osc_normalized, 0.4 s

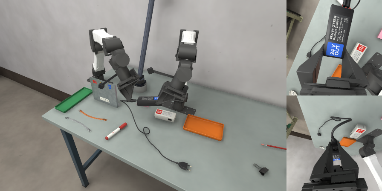R 326 133 182, 0 58 -82, -87 -40 -29, 17. L 282 263 194, 37 -23 -90, -90 -34 -28, 50. Camera 874 519 693, -70 -39 -59, -49 87 0

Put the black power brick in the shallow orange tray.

[-0.015, 0.001, -0.001, -0.002, 0.029, -0.041, 0.82, -0.006, -0.021, -0.003, 0.006, 0.005, -0.024, -0.06]
